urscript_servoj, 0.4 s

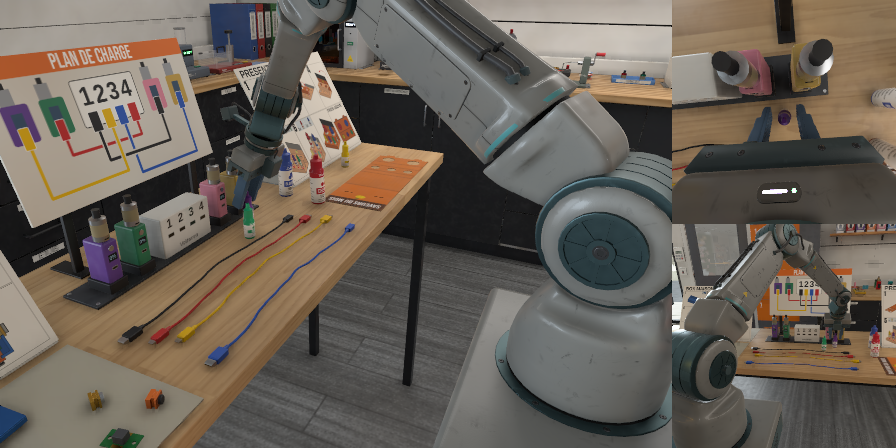R joints 14 51 -23 82 47 38 -61, 672 -286 55, 37 0 -93, 0 -100 0, 35. Torso joints 552. Base. Camera 114 460 427, 39 -82 -42, -90 -43 0
servoj([0.2455, 0.8955, -0.4019, 1.4255, 0.8266, 0.6644, -1.0648])
rq_move(174)
set_torso([0.552])
set_base([0.000, 0.000, 0.0000])

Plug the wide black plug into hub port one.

servoj([0.2390, 0.8745, -0.4107, 1.4316, 0.8145, 0.6775, -1.0534])
set_base([0.000, 0.000, -0.0005])
